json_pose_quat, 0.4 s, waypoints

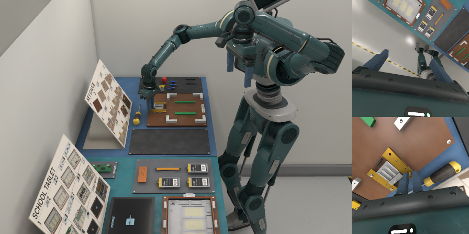R 465 -310 38, 0 -1 -100, 76 64 -1, 12. L 360 379 521, 0 0 -100, 0 -100 0, 110. Base. Camera 960 1428 1109, -29 -80 -53, -94 34 0
{"right": {"position": [0.465, -0.310, 0.038], "rotation": [0.001, 0.422, 0.907, -0.003], "gripper": 0.012}, "left": {"position": [0.360, 0.379, 0.521], "rotation": [0.000, -1.000, 0.000, 0.000], "gripper": 0.110}, "base": [0.000, 0.000, 0.000]}

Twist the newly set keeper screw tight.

{"right": {"position": [0.465, -0.311, 0.035], "rotation": [-0.001, -0.016, 1.000, -0.004]}}
